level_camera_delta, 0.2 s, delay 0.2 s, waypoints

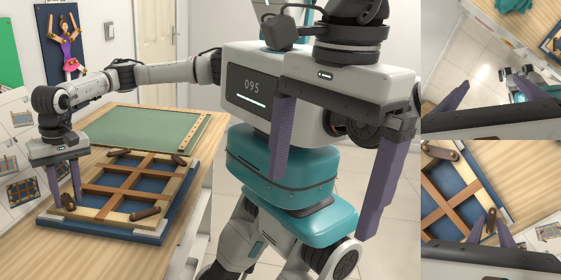R -341 485 686, 0 100 0, -81 0 -59, 36. L 138 224 339, 0 100 0, -53 0 85, 128. Base. Camera 537, 1 41 91, 100 -3 0

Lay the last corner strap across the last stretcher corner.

R509447499 L500500500 B500500500
